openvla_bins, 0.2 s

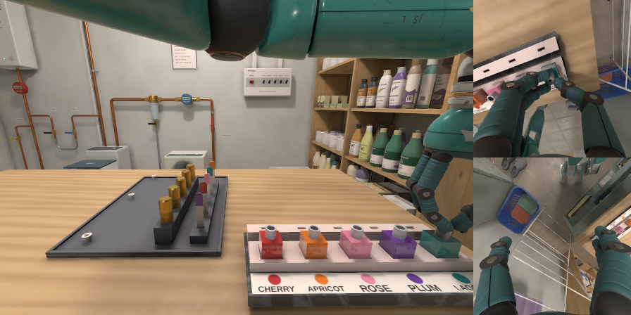R 347 -104 -161, 0 97 25, -70 -18 69, 126, tips 0 -75 146, 12 74 147, -12 74 147. L 291 83 273, 1 97 25, 92 9 -37, 4, tips 0 11 145, 12 -11 147, -12 -9 146. Base. Head 45 14. Camera 237, 0 -97 -25

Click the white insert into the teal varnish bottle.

128 128 128 128 128 128 255 128 128 128 128 128 128 128 128 128 128 128 128 128 128 128 16 128 131 128 128 125 128 128 125 128 128 128 128 128 128
